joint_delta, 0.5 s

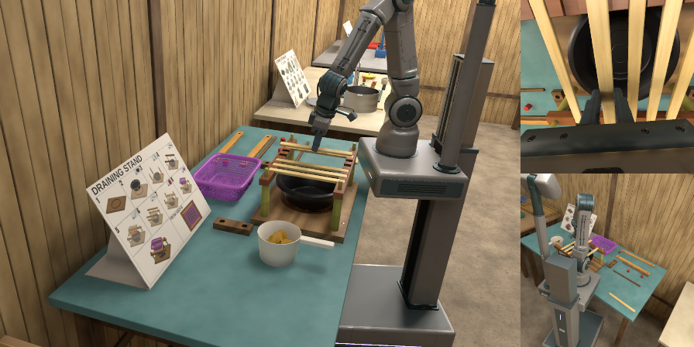R joints 3 9 36 136 -28 38 71, 371 136 217, 13 -14 -98, 29 95 -10, 19. Torso joints 532. Base. Camera 552 1534 771, 0 -90 -43, -100 -2 4

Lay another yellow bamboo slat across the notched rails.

R426587466486381530634481 B500500500
